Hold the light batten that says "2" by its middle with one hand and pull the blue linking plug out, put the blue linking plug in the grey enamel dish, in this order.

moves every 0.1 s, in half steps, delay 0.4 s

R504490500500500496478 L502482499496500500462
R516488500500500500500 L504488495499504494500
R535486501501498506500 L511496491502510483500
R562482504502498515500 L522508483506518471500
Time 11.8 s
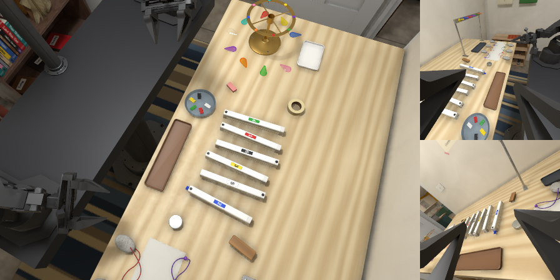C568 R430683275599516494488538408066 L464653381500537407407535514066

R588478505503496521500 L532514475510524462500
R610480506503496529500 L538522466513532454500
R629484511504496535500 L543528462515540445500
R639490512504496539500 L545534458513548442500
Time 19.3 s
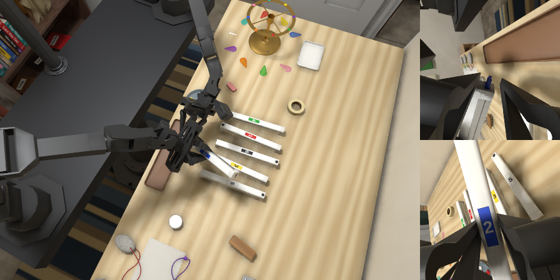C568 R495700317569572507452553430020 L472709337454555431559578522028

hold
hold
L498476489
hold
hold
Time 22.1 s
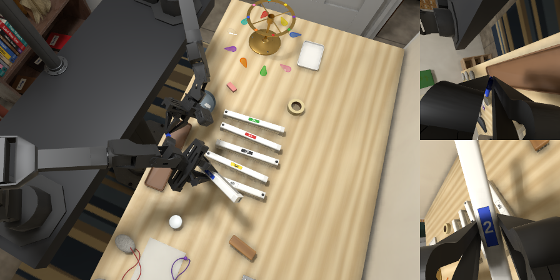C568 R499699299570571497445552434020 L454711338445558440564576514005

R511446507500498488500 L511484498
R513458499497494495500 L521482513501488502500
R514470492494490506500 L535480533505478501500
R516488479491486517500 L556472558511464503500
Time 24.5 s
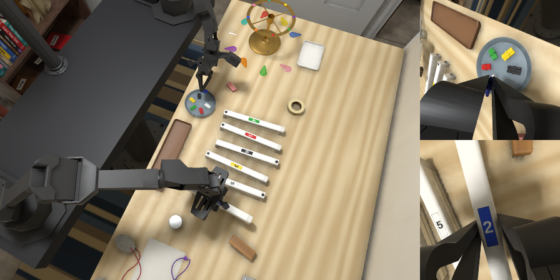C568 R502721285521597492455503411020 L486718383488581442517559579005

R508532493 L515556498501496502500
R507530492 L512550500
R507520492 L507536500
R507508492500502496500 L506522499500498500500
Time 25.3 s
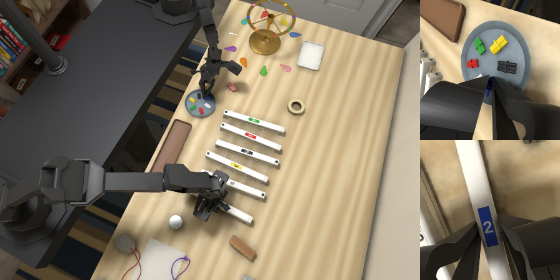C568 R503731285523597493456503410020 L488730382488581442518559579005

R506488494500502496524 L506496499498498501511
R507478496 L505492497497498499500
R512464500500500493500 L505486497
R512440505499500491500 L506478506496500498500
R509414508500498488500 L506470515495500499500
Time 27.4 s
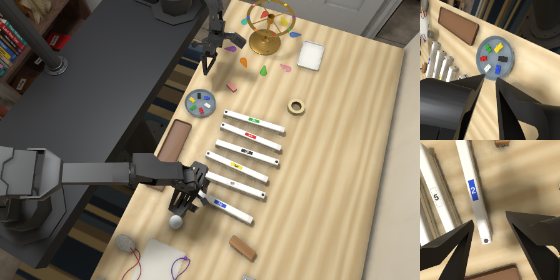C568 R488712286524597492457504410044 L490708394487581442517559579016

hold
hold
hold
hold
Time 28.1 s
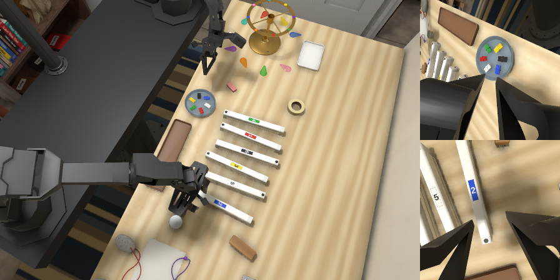C568 R488712286524597492457504410044 L490708394487581442517559579016

done
